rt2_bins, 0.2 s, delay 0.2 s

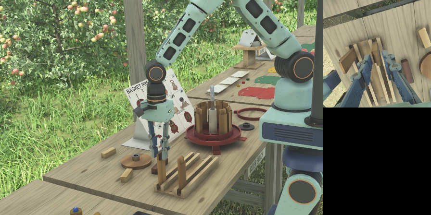R 396 310 944, 0 1 -100, 100 0 0, 27. Base. Camera -276 1368 1509, 50 -81 -31, -86 -51 -6

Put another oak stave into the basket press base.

0 128 128 128 128 128 128 255 128 128 128
